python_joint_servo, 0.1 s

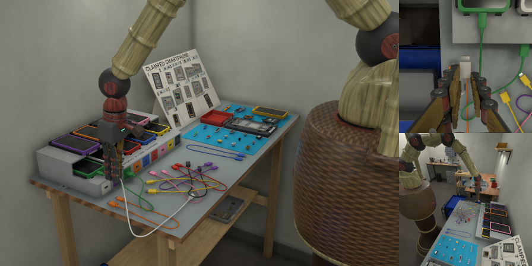R joints -22 43 29 73 -4 30 24, 664 249 93, 10 0 -100, 4 -100 1, 15. Torso joints 417. Base. Camera -38 994 662, 45 -80 -40, -87 -50 1
arm.servo_j([-0.389, 0.752, 0.512, 1.268, -0.078, 0.515, 0.415])
arm.gripper.move(0.015)
torso.move(0.417)
base.move(0.000, 0.000, 0.000)

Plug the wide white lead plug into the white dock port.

arm.servo_j([-0.385, 0.824, 0.518, 1.221, -0.080, 0.481, 0.414])
arm.gripper.move(0.000)
